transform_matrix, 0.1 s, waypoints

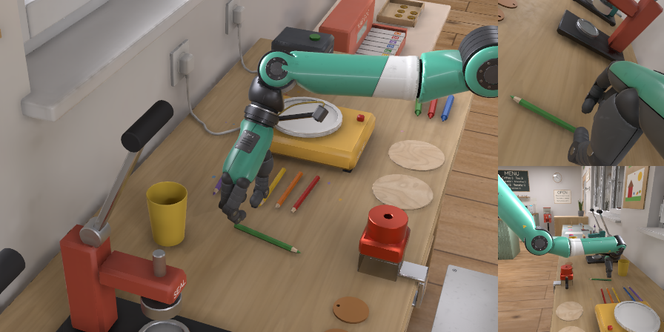R 351 -589 43, 0 0 -100, 97 -22 0, 14, tips 24 34 133, 26 82 135, 9 54 93. Camera 1404 -194 887, -78 -29 -55, -36 93 2
matrix: 0.223 0.975 -0.003 0.351 0.975 -0.223 -0.004 -0.589 -0.005 -0.002 -1.000 0.043; gripper: 0.014; thumb: 0.024 0.034 0.133; index: 0.026 0.082 0.135; middle: 0.009 0.054 0.093

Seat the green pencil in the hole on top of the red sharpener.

matrix: 0.216 0.976 0.000 0.351 0.976 -0.216 -0.004 -0.590 -0.004 0.001 -1.000 0.041
